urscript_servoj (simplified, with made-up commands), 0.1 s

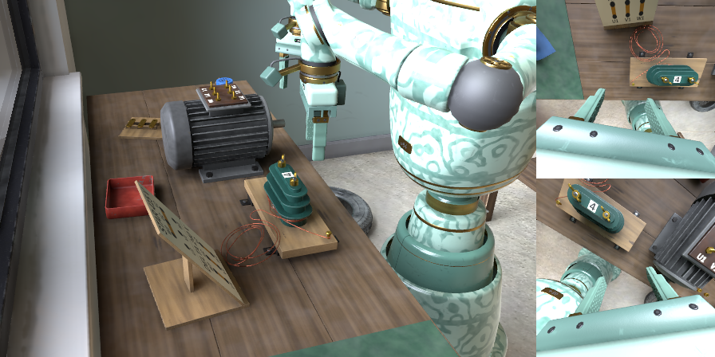R joints 106 46 -90 135 126 -104 77, 362 -143 260, 7 7 -100, 71 -71 0, 70. L joints 103 44 -85 113 135 -118 -83, 447 178 276, 0 -1 -100, -22 -98 1, 70. Torso joints 294. Base. Camera 789 1015 716, -25 -83 -49, -96 29 0
right: servoj([1.8536, 0.7990, -1.5674, 2.3533, 2.1995, -1.8201, 1.3432])
right: rq_move(93)
left: servoj([1.7900, 0.7672, -1.4752, 1.9787, 2.3637, -2.0605, -1.4449])
left: rq_move(93)
set_torso([0.294])
set_base([0.000, 0.000, 0.0000])

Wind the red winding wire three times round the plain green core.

halt
